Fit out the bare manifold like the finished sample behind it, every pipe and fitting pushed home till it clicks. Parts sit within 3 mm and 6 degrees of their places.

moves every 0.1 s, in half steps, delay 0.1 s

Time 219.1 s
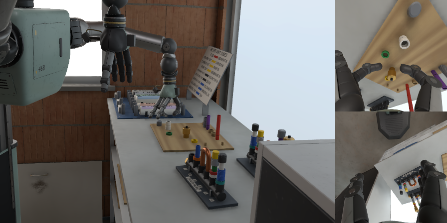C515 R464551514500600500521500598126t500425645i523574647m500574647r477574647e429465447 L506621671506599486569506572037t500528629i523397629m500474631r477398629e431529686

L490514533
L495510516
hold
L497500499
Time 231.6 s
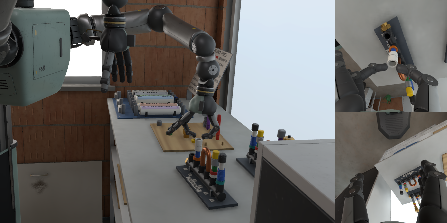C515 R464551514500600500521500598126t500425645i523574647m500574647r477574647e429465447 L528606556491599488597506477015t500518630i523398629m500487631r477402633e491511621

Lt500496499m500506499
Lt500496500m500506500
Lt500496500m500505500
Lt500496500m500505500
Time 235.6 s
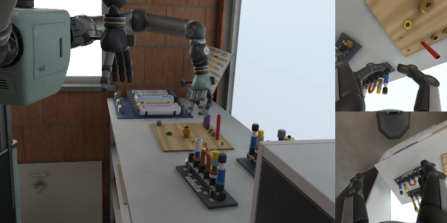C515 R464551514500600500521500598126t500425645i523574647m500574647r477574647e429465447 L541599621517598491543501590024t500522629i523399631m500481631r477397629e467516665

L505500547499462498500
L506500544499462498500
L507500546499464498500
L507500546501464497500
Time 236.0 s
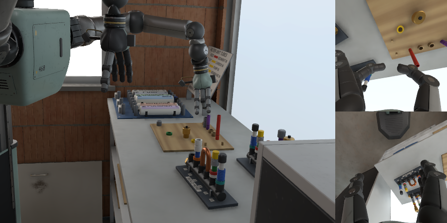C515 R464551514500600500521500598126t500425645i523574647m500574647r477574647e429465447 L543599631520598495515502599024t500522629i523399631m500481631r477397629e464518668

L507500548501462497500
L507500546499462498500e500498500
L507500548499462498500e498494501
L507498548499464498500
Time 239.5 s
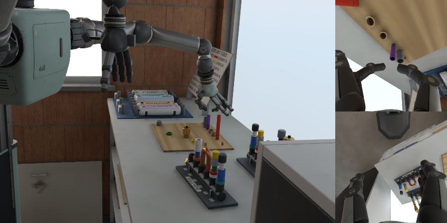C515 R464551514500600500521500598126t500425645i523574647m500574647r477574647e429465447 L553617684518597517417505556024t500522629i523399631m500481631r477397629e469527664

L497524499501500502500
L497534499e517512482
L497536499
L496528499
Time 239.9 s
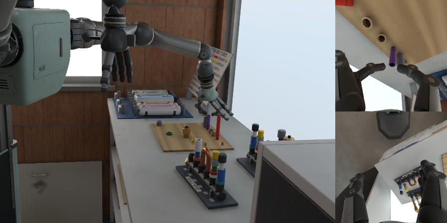C515 R464551514500600500521500598126t500425645i523574647m500574647r477574647e429465447 L553623684516597517417504556024t500522629i523399631m500481631r477397629e471529662

L496518499
L497506499
hold
hold
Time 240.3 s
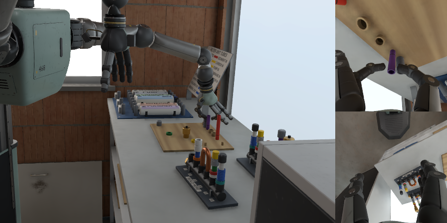C515 R464551514500600500521500598126t500425645i523574647m500574647r477574647e429465447 L553627684517597517417504556024t500522629i523399631m500481631r477397629e472531661

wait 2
Lt500496500i500499499m500504500
Lt500495500m500505500
Lt500495500m500505500
Lt500496500i500498498m500505500
Lt500497500m500505500
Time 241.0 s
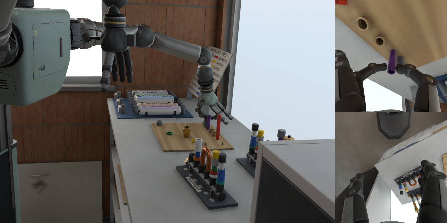C515 R464551514500600500521500598126t500425645i523574647m500574647r477574647e429465447 L553627684517597517417504556015t500517629i523400631m500485631r477397629e472531661

Lt500501499m500502499
Lt500498497i500500499m500506496r500504503
Lt500495496i500503502m500510494r500506505
L497490497t500493496i500505504m500510494r500506505
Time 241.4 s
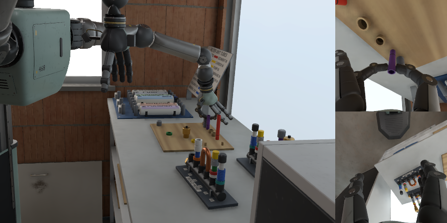C515 R464551514500600500521500598126t500425645i523574647m500574647r477574647e429465447 L553627684517597517417504556012t500517628i523403634m500488630r477400631e472531661

L497478497t500492497i500505504m500511495r500506505
L495464497t500494498i500504503m500509496r500506505
L495454497t500496499i500503502m500505498r500507505
L495440491t500498499m500504498r500507504
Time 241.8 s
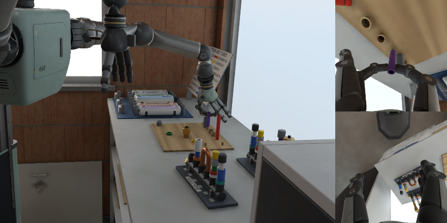C515 R464551514500600500521500598126t500425645i523574647m500574647r477574647e429465447 L553621684517597517417504556011t500516628i523410639m500488630r477407637e470528663

L495422478502502499500r500506504
L490414457502508499500m500505498r500506504
L484422434500516500500t500497498i500501500m500506497r500507504
L481438416500524500500t500496498i500502501m500507497r500504502e487472511
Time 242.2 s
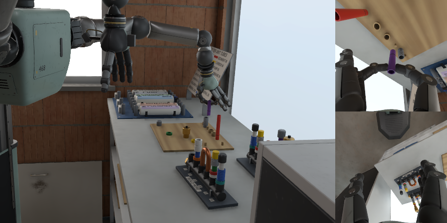C515 R464551514500600500521500598126t500425645i523574647m500574647r477574647e429465447 L552604676519597517421505561012t500517628i523411640m500488630r477415642e466521667

L480454401501530502500t500495498i500503502m500508496r500502501e489476506
L479470397501532502500t500494497i500505503m500509495r500502501
L478478394498534501500i500504502m500510495r500503501
L479484397498534501500t500493497i500501501m500511494r500502501e503482495
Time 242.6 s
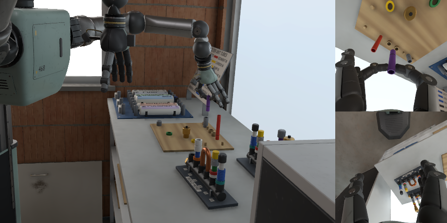C515 R464551514500600500521500598126t500425645i523574647m500574647r477574647e429465447 L547597653522597512438504578011t500516628i523416643m500488630r477419644e463518668

L479486399500536500500i500501500r500502501e509476489
L479484399500538500500m500512494r500502501
L478486402499538503500i500499499
L480486408498536501500t500493496i500502501
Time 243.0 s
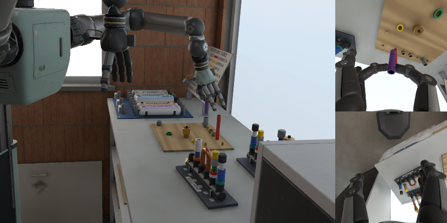C515 R464551514500600500521500598126t500425645i523574647m500574647r477574647e429465447 L543594632524597506462504592010t500516628i523417643m500488630r477421645e465514666

L482486407500538500500
L480488408500538500500e520482477
L481486405498538501500e522470470
L481484405498536501500e523470467
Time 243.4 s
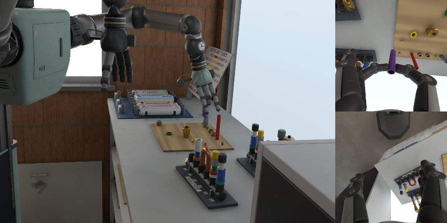C515 R464551514500600500521500598126t500425645i523574647m500574647r477574647e429465447 L540592612524597499490504599010t500516628i523419644m500488630r477422645e469510662

L480484401500538500500
L477486400500538500500
L479486397500538500500
L478486396500536500500e533482447
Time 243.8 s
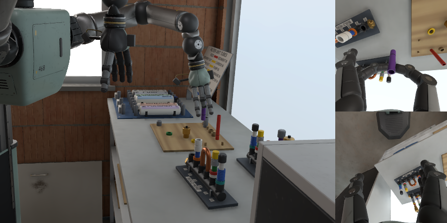C515 R464551514500600500521500598126t500425645i523574647m500574647r477574647e429465447 L535589590523597492518504598010t500516628i523419644m500488630r477422645e475506653

L478486394498534501500e533480441
L478486394498530501500
L479488399500526500500
L482494413500522500500
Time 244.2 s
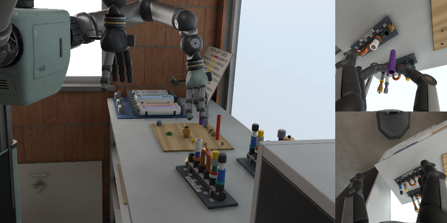C515 R464551514500600500521500598126t500425645i523574647m500574647r477574647e429465447 L531587568520597487540504592010t500516628i523419644m500488630r477422645e482503640

L484498427498516501500
L487502449498510501500
L492506471
L496506487
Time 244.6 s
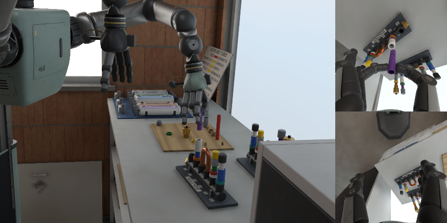C515 R464551513500600500521500598126t500425645i523574647m500574647r477574647e429465447 L529587556518597485548505588010t500516628i523419644m500488630r477422645e485503632

L496502495
hold
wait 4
L499500503
hold
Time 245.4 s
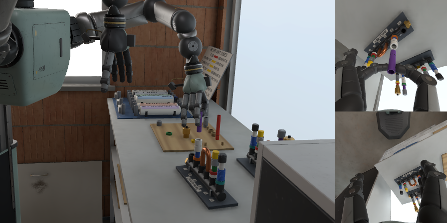C515 R464551514500600500521500598126t500425645i523574647m500574647r477574647e429465447 L529588555518597485548505588010t500516628i523419644m500488630r477422645e486503632

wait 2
Lt500488493i500500499m500519487r500498499
Lt500481488i500499499m500528478
Lt500480487i500501500m500530476r500499499
Lt500480486i500502501m500530475r500501500
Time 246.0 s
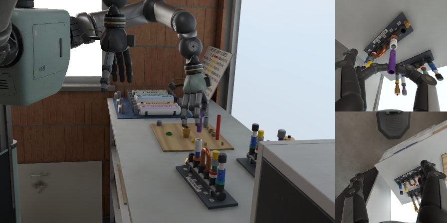C515 R464551514500600500521500598126t500425645i523574647m500574647r477574647e429465447 L529588555518597485548505588010t500515629i523419644m500488630r477420644e486503632

Lt500480486i500503501m500531475
hold
L498500501
L498508501
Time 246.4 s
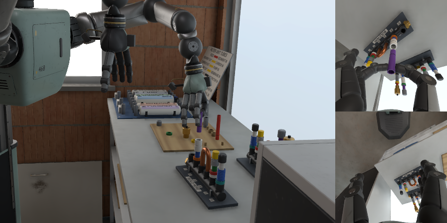C515 R464551514500600500521500598126t500425645i523574647m500574647r477574647e429465447 L529588555518597485548505588010t500515629i523422645m500488631r477422645e486503632

L498518501500502500500
L498522501e503506497
L498524501
L497520499
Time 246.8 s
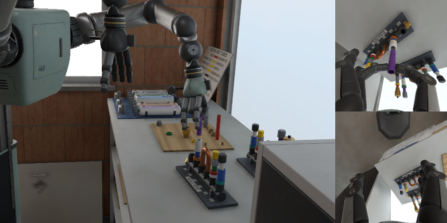C515 R464551514500600500521500598126t500425645i523574647m500574647r477574647e429465447 L529592556518597484548505587010t500515629i523422645m500488631r477422645e486505632

L497518499
L498512501
L498510501
L498506501
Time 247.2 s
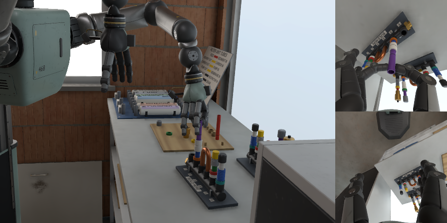C515 R464551514500600500521500598126t500425645i523574647m500574647r477574647e429465447 L529596555518597484549505587010t500515629i523422645m500488631r477422645e487506632

hold
hold
L498508501t500484490m500525482r500501500
L498516501t500494497m500510495r500501500
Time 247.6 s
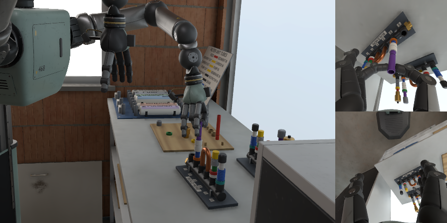C515 R464551514500600500521500598126t500425645i523574647m500574647r477574647e429465447 L529597555518597484549505587010t500515629i523422645m500488631r477422645e487507632

L498512501t500501500m500501500r500499500
Lm500499500r500499500
Lt500501500
Lt500501500m500499500
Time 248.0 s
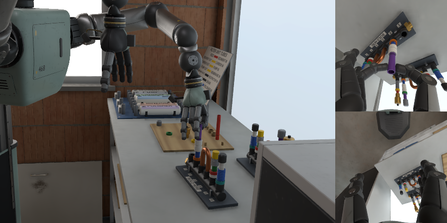C515 R464551514500600500521500598126t500425645i523574647m500574647r477574647e429465447 L529599555518597484548505587013t500517629i523422645m500486631r477421645e487508632

Lt500503500i500498499m500497500r500499499
L497498499t500506500i500491496m500494500r500491495
L497492499i500487493m500494499r500486492
L497482499t500502500i500486492m500497499r500486492
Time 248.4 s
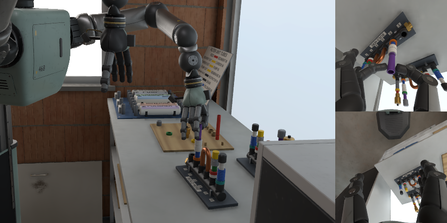C515 R464551514500600500521500598126t500425645i523574647m500574647r477574647e429465447 L529599556518597484548505587020t500520629i523417642m500482631r477417642e487508632

L497474499i500487491r500488492
L496472499t500499500i500489492r500490493
L496476499501500497500i500492493r500492494
L495486497i500495496r500495496
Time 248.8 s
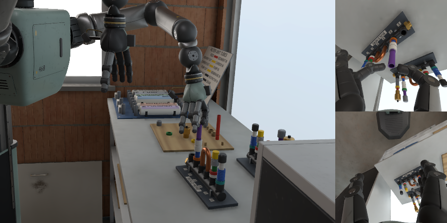C515 R464551514500600500521500598126t500425645i523574647m500574647r477574647e429465447 L529594555518597484548505587023t500521629i523402633m500481630r477401632e486506632

L495492497r500498498
Li500498499
Lr500499499
hold
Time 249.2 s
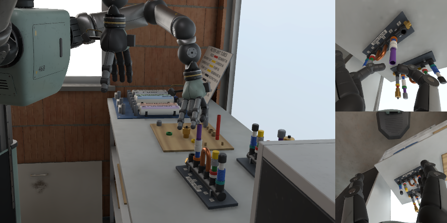C515 R464551514500600500521500598126t500425645i523574647m500574647r477574647e429465447 L529593555519597485549504587023t500521629i523397629m500481630r477398629e486505632

hold
Lt500497500m500503500
Lt500495500m500505500
hold
Lt500496500m500505500
Lt500497500m500505500
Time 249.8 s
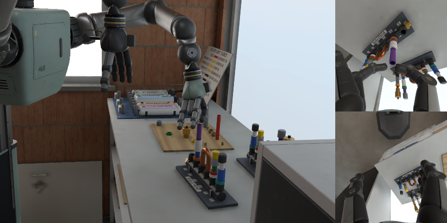C515 R464551514500600500521500598126t500425645i523574647m500574647r477574647e429465447 L529593555519597485549504587014t500516629i523397629m500486630r477397629e486505632

Lt500497500m500505500
Lt500497500m500505500
Lt500496500m500505500
Lt500496500m500505500
